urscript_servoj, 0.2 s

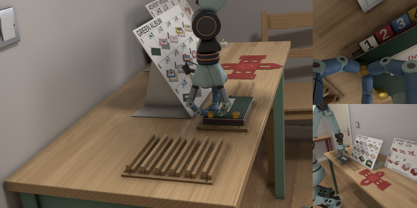R joints -12 19 132 -6 19 168, 326 75 34, 1 0 -100, -88 -48 -1, 15, tips 0 -17 132, 11 7 130, -11 11 132. Torso joints 243. Base. Camera 34 1152 503, 36 -86 -35, -93 -34 -11
servoj([-0.2086, 0.3371, 2.2988, -0.0975, 0.3396, 2.9405])
rq_move(228)
set_thumb([0.000, -0.017, 0.132])
set_index([0.011, 0.007, 0.130])
set_middle([-0.011, 0.011, 0.132])
set_torso([0.243])
set_base([0.000, 0.000, 0.0000])

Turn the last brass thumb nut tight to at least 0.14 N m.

servoj([-0.2114, 0.3458, 2.2967, -0.1033, 0.3339, 2.9508])
rq_move(232)
set_thumb([0.000, -0.018, 0.132])
set_index([0.012, 0.007, 0.130])
set_middle([-0.012, 0.012, 0.132])
set_base([0.000, 0.000, 0.0001])
